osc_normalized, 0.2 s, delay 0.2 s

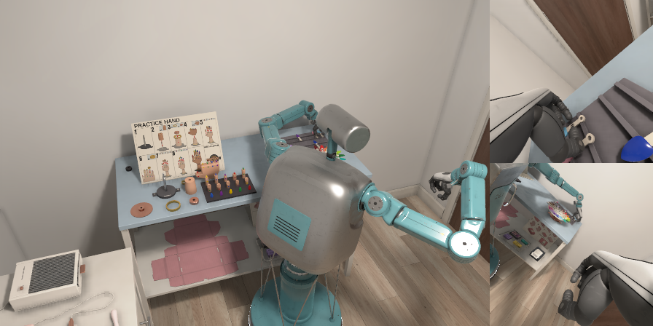R 398 -357 166, 0 0 -100, 55 84 0, 8, tips 18 31 106, 18 64 108, 7 43 74. L 686 391 12, 0 1 -100, -91 41 0, 8, tips 17 -31 106, 18 -63 108, 6 -44 74. Base. Camera -1009 -673 1221, 58 57 -58, 69 -72 -2

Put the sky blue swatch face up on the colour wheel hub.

[0.000, 0.000, 0.000, 0.000, 0.000, 0.000, 0.84, 0.000, 0.000, 0.000, 0.000, 0.000, 0.000, 0.000, 0.000, 0.000, 0.000, 0.000, 0.000, 0.000, 0.000, 0.000, 1.00, 0.000, 0.000, 0.000, 0.008, 0.020, 0.002, 0.000, 0.000, 0.000, 0.000, 0.000, 0.000]
